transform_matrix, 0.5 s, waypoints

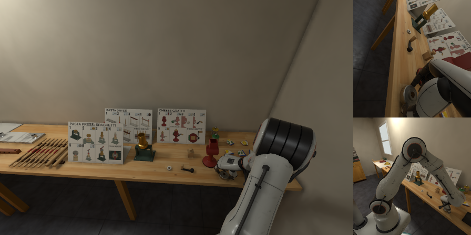R 473 -322 23, 15 -18 -97, 77 64 0, 34, tips 21 28 177, 21 105 178, 9 62 105, -14 57 94, -30 56 85. Base. Camera 27 131 813, 82 -23 -53, -27 -96 0
matrix: -0.623 0.767 0.153 0.473 0.745 0.642 -0.183 -0.322 -0.238 0.000 -0.971 0.023; gripper: 0.034; thumb: 0.021 0.028 0.177; index: 0.021 0.105 0.178; middle: 0.009 0.062 0.105; ring: -0.014 0.057 0.094; little: -0.030 0.056 0.085
base: 0.000 0.000 0.000

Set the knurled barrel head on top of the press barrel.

gripper: 0.016; thumb: 0.022 0.046 0.174; index: 0.023 0.086 0.175; middle: 0.009 0.061 0.099; ring: -0.014 0.057 0.090; little: -0.029 0.056 0.081
